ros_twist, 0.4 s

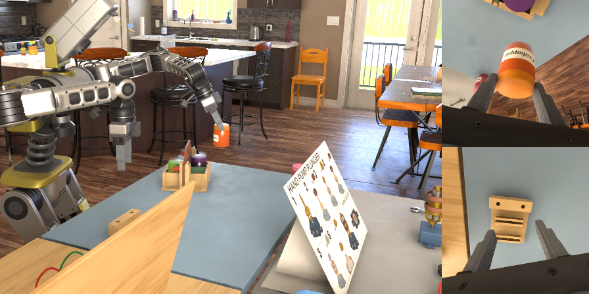R 350 -310 197, 0 0 -100, -4 100 0, 58. L 567 162 200, 45 7 -89, -17 99 0, 54. Base. Camera 744 -1573 629, -9 95 -28, 99 11 2

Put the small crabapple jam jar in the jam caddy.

right_twist: {linear: {x: 0.000, y: 0.000, z: 0.000}, angular: {x: 0.00, y: 0.00, z: 0.00}}
right_gripper: {position: 0.058}
left_twist: {linear: {x: -0.197, y: -0.046, z: 0.131}, angular: {x: 0.00, y: -0.02, z: -0.08}}
left_gripper: {position: 0.039}
cmd_vel: {linear: {x: 0.000, y: 0.000}, angular: {z: 0.000}}
